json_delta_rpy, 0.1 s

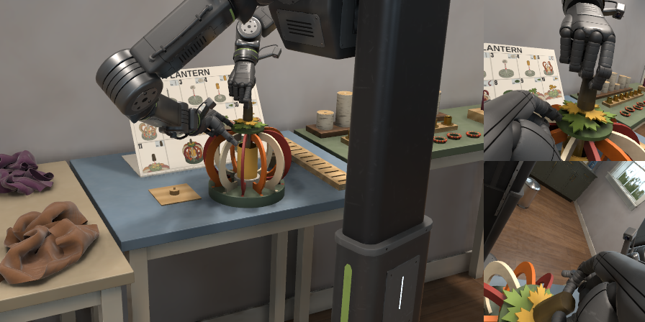R 356 -16 1034, -1 1 -100, -65 76 1, 9, tips 14 25 91, 16 54 92, 5 38 52, -8 36 47, -19 35 43. L 337 49 985, -33 -73 -60, -82 54 -21, 55, tips 13 6 105, 13 -86 105, 5 -36 62, -8 -33 56, -18 -33 50. Base. Camera -823 1020 1472, 71 -61 -35, -65 -76 1

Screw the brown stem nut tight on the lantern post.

{"right": {"rotation": {"roll": 0.0, "pitch": 0.1, "yaw": -1.8}, "grip": 0.00}, "left": {"grip": 0.65}}
